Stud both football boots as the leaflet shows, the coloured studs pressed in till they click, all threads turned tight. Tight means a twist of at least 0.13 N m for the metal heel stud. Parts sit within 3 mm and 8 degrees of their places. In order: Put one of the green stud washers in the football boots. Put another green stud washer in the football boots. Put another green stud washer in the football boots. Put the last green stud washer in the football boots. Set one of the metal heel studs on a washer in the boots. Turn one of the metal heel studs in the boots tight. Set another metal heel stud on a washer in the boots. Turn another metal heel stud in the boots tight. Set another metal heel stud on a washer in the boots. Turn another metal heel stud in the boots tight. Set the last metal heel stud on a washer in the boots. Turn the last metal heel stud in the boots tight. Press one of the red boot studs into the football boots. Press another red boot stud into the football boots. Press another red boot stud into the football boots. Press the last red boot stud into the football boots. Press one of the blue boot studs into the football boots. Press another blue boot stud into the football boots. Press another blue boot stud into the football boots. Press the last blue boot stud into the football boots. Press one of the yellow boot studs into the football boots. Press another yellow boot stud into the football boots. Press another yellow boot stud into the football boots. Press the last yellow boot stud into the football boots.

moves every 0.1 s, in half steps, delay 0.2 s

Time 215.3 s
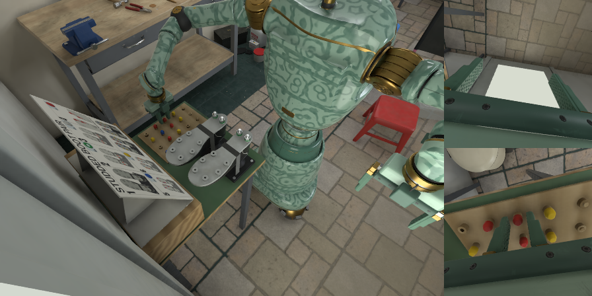C555 R434704430501600500568499573028e456628496 L586632304500600500569500428110e654596324

hold
R501498502
R501488502
R502474499
R506450488
R514432475
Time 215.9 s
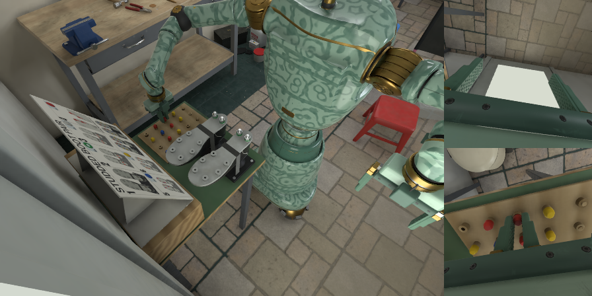C555 R434702430501600500568499573014e456628496 L586632304500600500569500428110e654596324

R526424454
R536428434
R540430423
R540430423
R540430423
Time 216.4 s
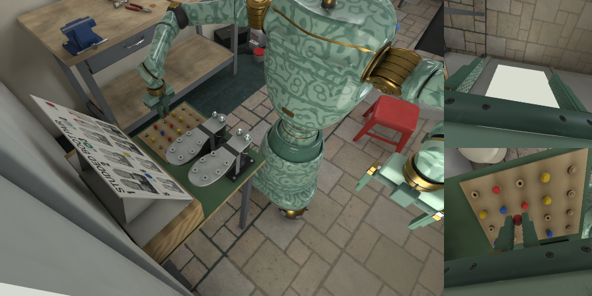C555 R440685418501600500568500573014e454622491 L586632304500600500569500428110e653596324

R540432423
R543440416
R546450414
R549464407
R552478405
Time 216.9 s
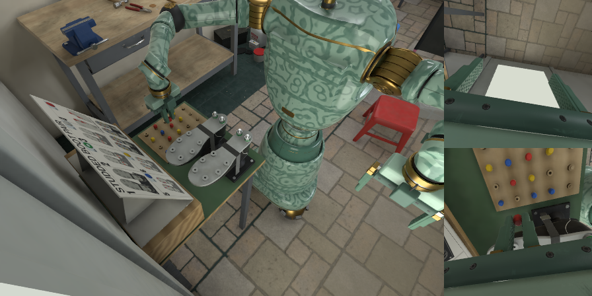C555 R451667397501600500568499573014e453615472 L586632304500600500569500428110e653596324

R552486402498500501500
R552490402
R552494402
R551496403
R545502412
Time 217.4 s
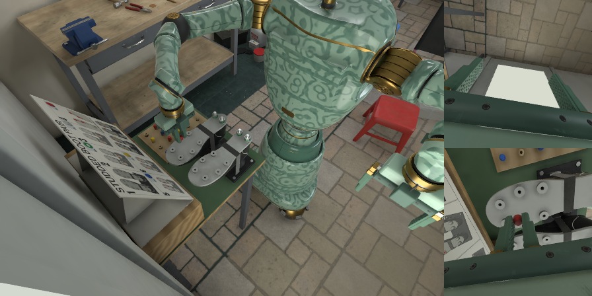C555 R465662371501600501568499573014e459610446 L586632304500600500569500428110e653596324

R538508427
R527510448
R516508468
hold
R502502499
